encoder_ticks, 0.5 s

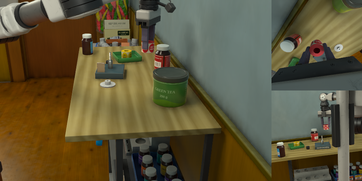R joints 58 106 -82 104 108 -94 -89, 719 -26 132, 0 0 -100, -68 -74 0, 43. Torso joints 467. Base. Camera 348 -1009 394, 29 87 -39, 95 -31 1
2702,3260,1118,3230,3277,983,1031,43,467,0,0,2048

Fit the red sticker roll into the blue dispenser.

2705,3237,1157,3290,3278,958,861,37,467,0,0,2048
